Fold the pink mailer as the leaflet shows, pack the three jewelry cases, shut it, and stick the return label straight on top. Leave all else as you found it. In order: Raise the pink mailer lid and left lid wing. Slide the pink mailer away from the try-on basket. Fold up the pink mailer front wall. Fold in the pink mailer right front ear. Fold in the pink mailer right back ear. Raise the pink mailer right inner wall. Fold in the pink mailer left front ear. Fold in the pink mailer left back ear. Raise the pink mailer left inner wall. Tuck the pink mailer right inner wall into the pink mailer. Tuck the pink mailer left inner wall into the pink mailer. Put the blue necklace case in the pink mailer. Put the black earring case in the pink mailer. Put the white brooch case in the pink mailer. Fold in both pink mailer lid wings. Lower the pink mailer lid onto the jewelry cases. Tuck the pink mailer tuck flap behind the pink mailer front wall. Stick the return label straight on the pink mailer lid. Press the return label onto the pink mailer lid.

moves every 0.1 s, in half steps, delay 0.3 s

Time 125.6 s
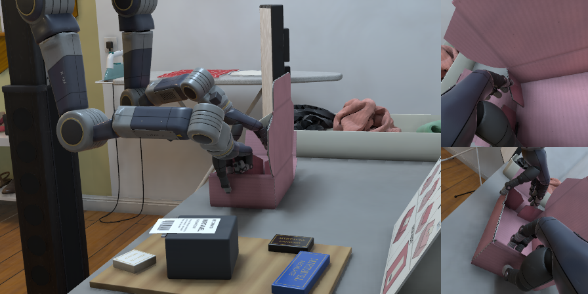C512 R503600611510596526536472589025t515528623i524568626m507570626r490540563l479539557e423563603 L518597659509599490402507484096t514520618i521392623m504396626r488401622l472402605e439567720

Rt500506499i499492498m499492498r499501498
Rt500505499i499492498l500501499
Rt501506499i499491498m499492498
R500502497t501507498i499491498m500492497r500500499l501501499
R499508498t501508498i499490498m500491497
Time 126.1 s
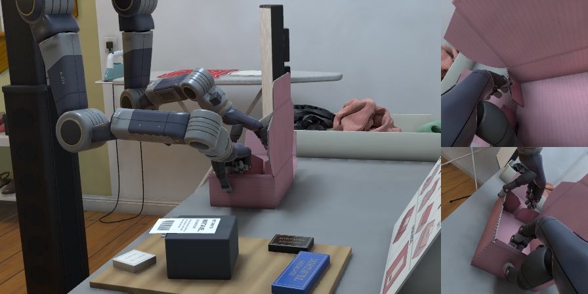C512 R503600611512595528536469588020t515531623i524566625m507567625r490541562l479539556e422563603 L518597659509599490402507484096t514521618i521392623m504396626r488401622l472402605e439567720

R499514498498500501500t501509498i499490498m500491497r500500499
R499518498492500503500t501510497i499490497m500491497l500500499
R500522500487500505500t501510497i498489497m500490497r500501499
R498526501483500508500i498488496m499489496r500501498l500500499 Li499502501m500494498r500490499l500496498
R500530503482500509500t501511497 Li499499499r500488498l500490495
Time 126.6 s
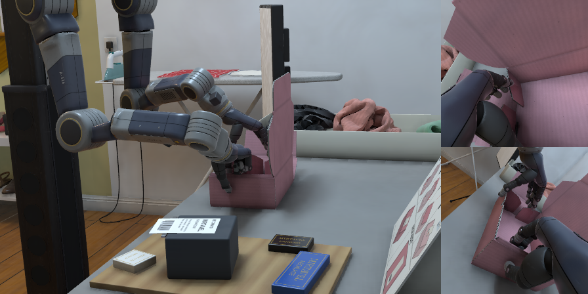C512 R503601611511595527536470589015t516535622i524564626m506565625r490541560l479541555e423563602 L518597659509599490402507484096t514520618i521392623m504396626r488401622l472402605e439567720

R500532503482500509500
R500534503485502510500t501513496i498490497l500500499 Lt501496502i500503500
R500538503485502510500
R498540501487500510500t501515495i499491497m500492497r500499500 Li501504501
R498540501490500510500t502517494i499489497m500491497r500500501l501501499 Lt500498501i501504500
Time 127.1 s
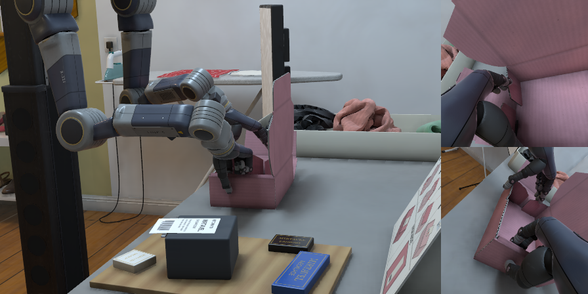C512 R503602611507599514536484592009t516536622i523560624m506562623r490543558l478541553e423563603 L517597659508599490401507484096t515520619i521389622m504391624r488390620l472393601e439567720

Rt502519493m500491497r500500501
R497538500499502508500 Lt500499501i500503499
R497538500t502520492i498491496m499492497
Li500505501
L504512499i500508503
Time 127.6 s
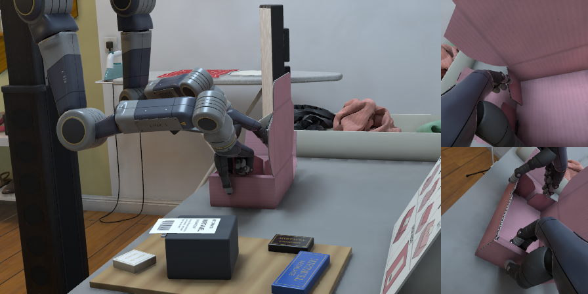C512 R503603611505600503537495593004t516536622i523555624m507556622r490544555l478542552e423563603 L517597659508599490401507484096t515516621i522387620m504390624r488390620l472392600e439567720

Lt500505497i500500499m500493496r500493496l500494495
Lt498507496
Lt499506496
Lt500502499i501500500
R497536500 L504498499
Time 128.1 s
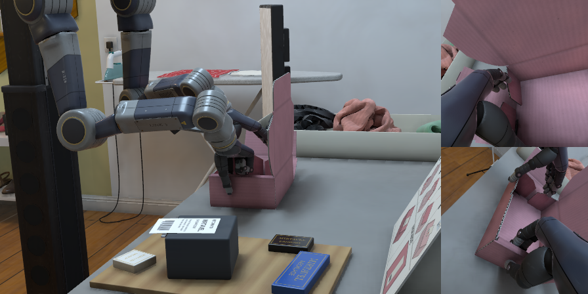C512 R503603611505600502537496593004t516536622i523554623m506556622r490544555l478542551e423563603 L517597659508599490401506484096t515521619i521385617m503385621r488384617l472388596e439567720

R497532500 L500462500501502504500i501501501
R497528500501500507500 L500430500500508503500t501500500i500500501
R497522500 L503434500503520500500
R497518500501502507500 L507456502504530499500
L508470501504534499500
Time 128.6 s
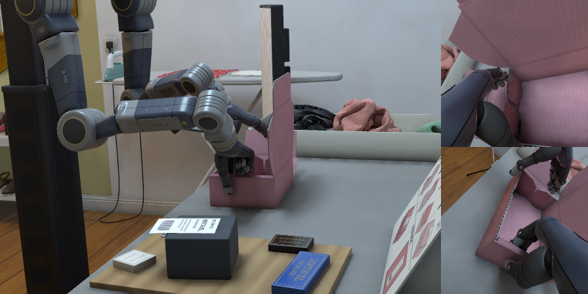C512 R503603611504600502537496593004t516536622i523554623m506556622r490544555l478542551e423563603 L516592659506599490401505486096t515523618i522385617m503383620r488383616l472386595e440567719

L507478502504532499500
L507484502505532496500
L508486501505534496500
L508486501503534498500
L508486501503534498500
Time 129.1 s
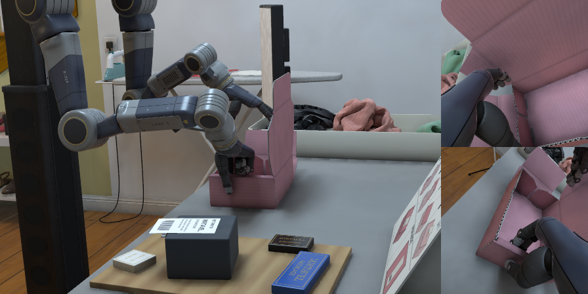C512 R503602611503600501537498593004t516537622i523555623m506556623r490543555l478542551e423563603 L518581660505600493402506517096t515523618i521384618m503383620r488383616l472386595e440567718

L508488501504532499500
L508488501504532499500
L507488502505534496500
L507490502503530498500
L504494499502516499500
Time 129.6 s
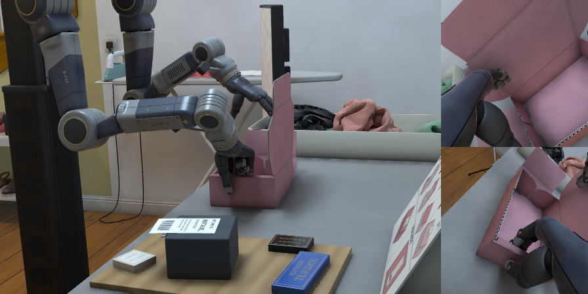C512 R503602611503600501537498593004t516537622i523555623m506556623r490543555l478542551e423563603 L520577660505600495412507547096t515523618i521384618m503383620r488383616l472386595e442567717

hold
hold
hold
hold
hold
L500502500
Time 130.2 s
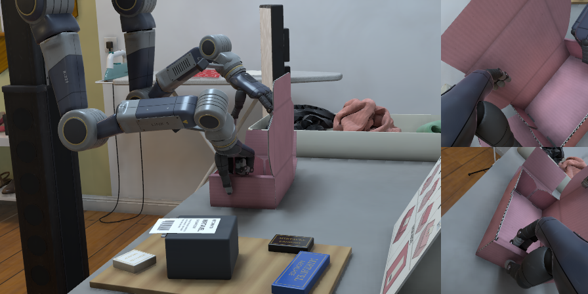C512 R503602611503600501537498593004t516537622i523555623m506556623r490543555l478542551e423563603 L521576661506600496419507559096t515523618i521384618m503383620r488383616l472386595e444567716

hold
L500502500
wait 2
L500500500
Lt500499500i500501501
Lt500497502i501503503m501502501r499514503l500503503
Lt500493504i502507505m502506503r500550498l501523511
Lt500491505i502510506m502508505r501570474l505561502
Lt500492504i501507504m502508505r503556450l507569472
Lm501505503r502526459l505545455
Lr501504480l502513465
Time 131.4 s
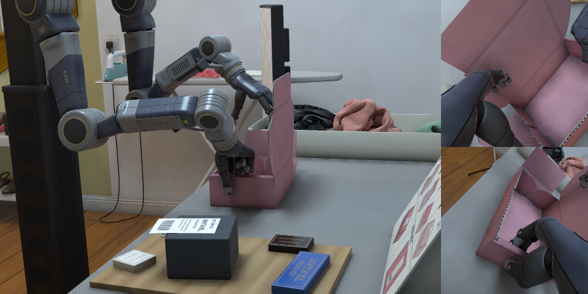C512 R503602611503600501537498593004t516537622i523555623m506556623r490543555l478542551e423563603 L520576661506600496419507559096t515518620i523389622m505387622r488419617l472403604e443567717

Lr500500497l501501488
Lr500500495l501499496
L500502497500506500500t500489501i500511501m500507499
L502504493501520502500t500484501i500516501m500512499l500499498
L503506490503532500500t500486501i500514501m500511500
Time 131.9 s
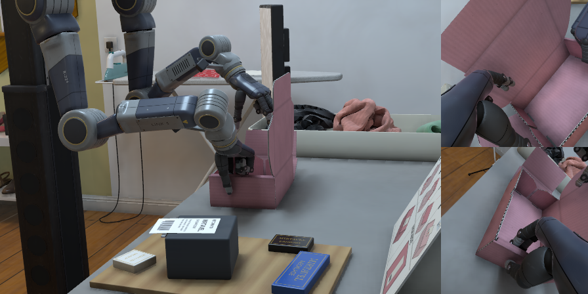C512 R503602611503600501537498593004t516537622i523555623m506556623r490543555l478542551e423563603 L520576661506600496419507559096t515512623i524394624m506394626r490460570l479462562e443567717

L503508488503538500500t500488500i500512500m500513500
L503506488501538502500t500487500i500512500m500513500
L501506489501538502500t500487500i500511500m500512500
L501508489503538500500t500489500i500510500m500512500
L503508488503536500500t500498500i500505500m500510500
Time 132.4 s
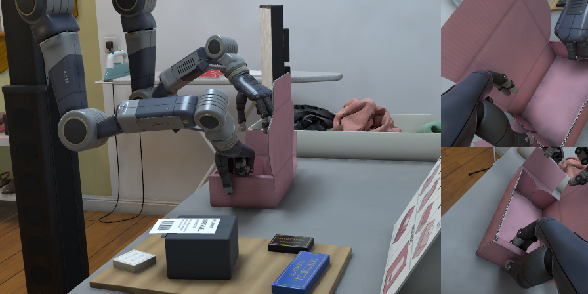C512 R503602611503600501537498593004t516537622i523555623m506556623r490543555l478542551e423563603 L521577659505600496434506574069t515494625i523412626m506408625r490460566l479461560e447567716

L500506487501536502500t500498500i500504500m500505500e537494502
L500506487501536502500m501500500
L503508488503536500500t500491498i500505499m500502499r500499499l500500498
L503510488503538500500t500499500i500501500m500501500r500499500l500500499
L501510489502538503500t500501500i500499500m500502500
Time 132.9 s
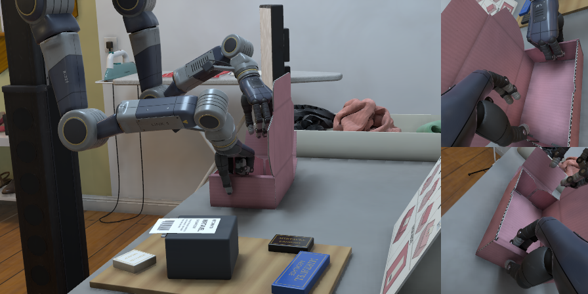C512 R503602611503600501537498593004t516537622i523555623m506556623r490543555l478542551e423563603 L521579655503600497467504594041t515482625i523426626m506425625r490460566l479461560e457565715

L500512487502536503500t500503501r500500501l500500501
L500516487501536502500t500501500
L500524487503538500500
L501538489503534500500
L501564492500524500500
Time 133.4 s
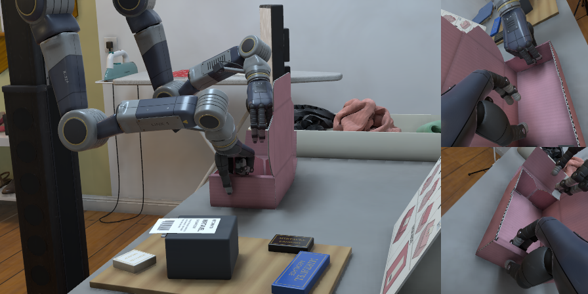C512 R503602611503600501537498593004t516537622i523555623m506556623r490543555l478542551e423563603 L521582652501600499502501600037t515480624i523427625m507427625r490459566l478461559e466562713

L501588494500514500500
L499600498
L500590500
L500560500
L500534500
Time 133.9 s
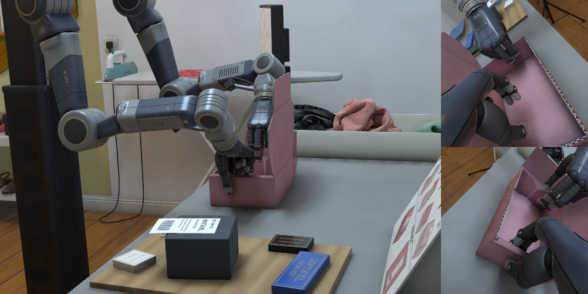C512 R503602611503600501537498593004t516537622i523555623m506556623r490543555l478542551e423563603 L521598650500600500525500597037t515480624i523427625m507427625r490460566l478461560e468562713

L500524500
L500520500
hold
hold
R497514500513500500500
